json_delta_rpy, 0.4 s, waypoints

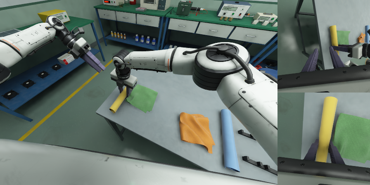R 490 150 826, 9 10 -99, -30 -95 -13, 38. L 567 303 938, -4 -58 -81, -25 -78 57, 42. Base. Head 8 52. Camera 145 11 1294, 61 9 -79, 14 -99 0

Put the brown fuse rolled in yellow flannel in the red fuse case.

{"right": {"position": {"x": 0.7, "y": -5.0, "z": 25.0}, "rotation": {"roll": -0.3, "pitch": -0.2, "yaw": -0.1}, "grip": 0.22}, "left": {"position": {"x": -0.2, "y": 0.5, "z": 0.9}, "rotation": {"roll": 0.1, "pitch": 0.3, "yaw": 0.0}}, "base": {"forward": 0.0, "left": -0.1, "turn_left": 0.0}, "head": {"pan": -0.5, "tilt": 0.0}}
